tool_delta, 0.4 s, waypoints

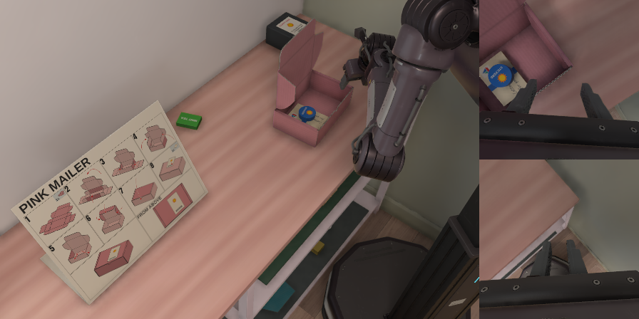R 652 945 1154, -9 92 39, 97 0 23, 22. L 346 944 1082, -9 92 38, 97 0 23, 65. Base. Camera 1076, 0 77 64, 100 0 0

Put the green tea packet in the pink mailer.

R500499499 L445363488517511475500 B500500500
